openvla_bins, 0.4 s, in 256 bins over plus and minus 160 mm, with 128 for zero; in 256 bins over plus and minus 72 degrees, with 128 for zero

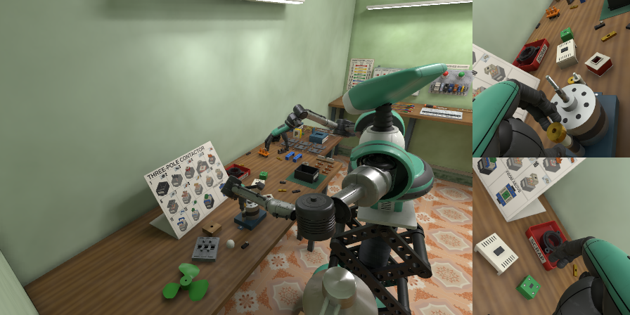R 219 -48 1362, 3 89 45, -99 -2 12, 88, tips 15 -5 125, 24 98 125, 7 98 126, -10 40 66, -21 39 59. L 28 199 1089, 15 81 56, -2 57 -82, 24, tips 13 -27 124, 24 -66 125, 6 -65 125, -10 -43 56, -22 -42 51. Base. Camera 1578, -4 -90 -44

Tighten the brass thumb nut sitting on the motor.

128 128 128 128 128 128 234 128 128 128 128 128 128 128 128 128 128 128 128 128 128 128 128 128 127 119 80 93 59 128 128 128 128 128 128 128 129 128 128 128 128 128 128 128 128 128 128
